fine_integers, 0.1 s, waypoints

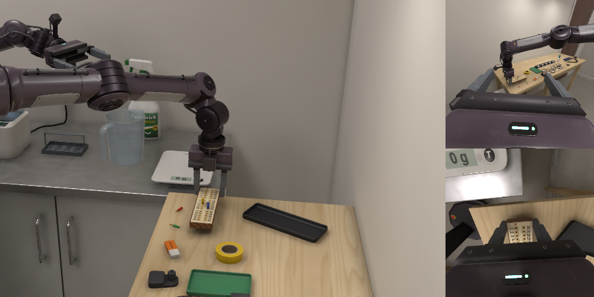R 663 -151 913, 0 1 -100, 79 -62 -1, 56. L 467 162 1202, 32 -95 -7, -95 -31 -7, 110. Camera -79 -1338 1638, 50 77 -40, 84 -54 3
66321,-15059,91294,-28159,-13715,-57,5553,46729,16191,120198,14761,-11472,14514,11000

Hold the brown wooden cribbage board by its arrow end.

65804,-16130,94037,-28913,-11214,265,3955,46709,16154,120194,14763,-11487,14522,11000
